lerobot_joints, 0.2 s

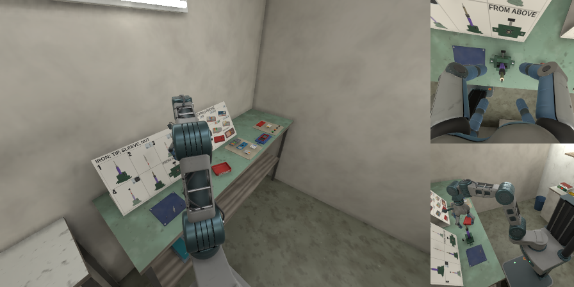R joints 26 6 14 85 0 82 94, 532 -281 231, -1 0 -100, -60 -80 0, 94, tips 0 -55 158, 59 0 158, 0 59 158, -59 0 158. Torso joints 593. Base. Camera 0 98 734, 56 -61 -56, -74 -68 0
{"j1.pos": 26.4, "j2.pos": 6.1, "j3.pos": 13.6, "j4.pos": 85.2, "j5.pos": 0.4, "j6.pos": 81.6, "j7.pos": 94.2, "grip.pos": 59, "thumb_x.pos": 0.0, "thumb_y.pos": -54.6, "thumb_z.pos": 157.7, "index_x.pos": 58.6, "index_y.pos": 0.0, "index_z.pos": 157.8, "middle_x.pos": 0.0, "middle_y.pos": 58.6, "middle_z.pos": 157.8, "ring_x.pos": -58.5, "ring_y.pos": 0.0, "ring_z.pos": 157.8, "t1.pos": 592.6, "forward.pos": 0.0, "left.pos": 0.0, "turn_left.pos": 0.0}

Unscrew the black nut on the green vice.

{"j1.pos": 24.8, "j2.pos": 8.4, "j3.pos": 13.4, "j4.pos": 88.3, "j5.pos": 0.4, "j6.pos": 78.4, "j7.pos": 103.1, "grip.pos": 45, "thumb_x.pos": 0.0, "thumb_y.pos": -42.6, "thumb_z.pos": 157.7, "index_x.pos": 46.6, "index_y.pos": 0.0, "index_z.pos": 157.8, "middle_x.pos": 0.0, "middle_y.pos": 46.6, "middle_z.pos": 157.8, "ring_x.pos": -46.5, "ring_y.pos": 0.0, "ring_z.pos": 157.8, "t1.pos": 592.6, "forward.pos": 0.1, "left.pos": 0.0, "turn_left.pos": 0.0}
